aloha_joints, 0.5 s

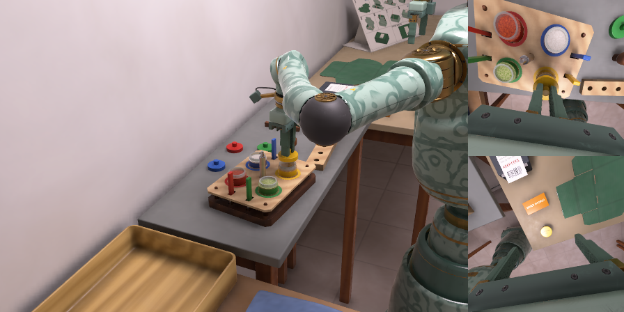R joints 148 79 -125 117 146 -123 70, 382 -400 224, 0 -1 -100, 14 -99 1, 110. L joints 89 86 -81 132 123 -109 89, 347 368 117, 2 1 -100, 14 -99 -1, 14. Torso joints 311. Base. Camera -338 1256 705, 62 -63 -47, -73 -68 -5
[1.549, 1.505, -1.417, 2.302, 2.144, -1.899, 1.549, 0.12, 2.591, 1.383, -2.189, 2.045, 2.552, -2.141, 1.228, 1.00, 0.311, 0.000, 0.000, 0.000]

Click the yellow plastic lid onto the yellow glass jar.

[1.508, 1.505, -1.437, 2.297, 2.071, -1.838, 1.517, 0.06, 2.591, 1.383, -2.189, 2.045, 2.552, -2.141, 1.228, 1.00, 0.311, 0.000, 0.000, 0.000]
